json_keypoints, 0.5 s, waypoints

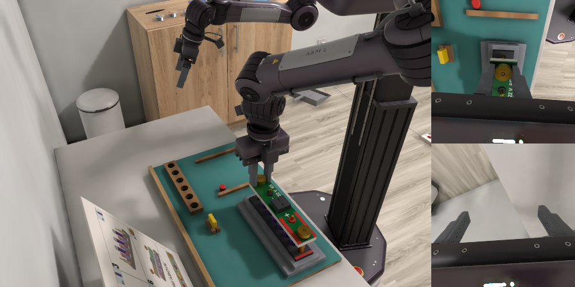R 498 -180 153, 37 0 -93, 0 100 0, 110. L 331 294 113, 0 0 -100, -96 -29 0, 26. Base. Camera 487 922 717, -7 -79 -61, -99 11 -3
{"right": {"points": [453.5, -180.3, 264.3, 498.1, -245.1, 152.8, 498.5, -115.1, 153.2]}, "left": {"points": [330.9, 293.9, 232.9, 309.1, 287.4, 112.8, 353.1, 300.7, 112.9]}, "base": [0.0, 0.0, 0.000]}

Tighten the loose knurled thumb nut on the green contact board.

{"right": {"points": [453.4, -180.4, 264.3, 498.0, -245.2, 152.8, 498.4, -115.2, 153.2]}, "left": {"points": [331.0, 294.5, 233.2, 321.7, 297.8, 113.2, 340.4, 290.8, 113.2]}, "base": [0.1, 0.0, 0.000]}
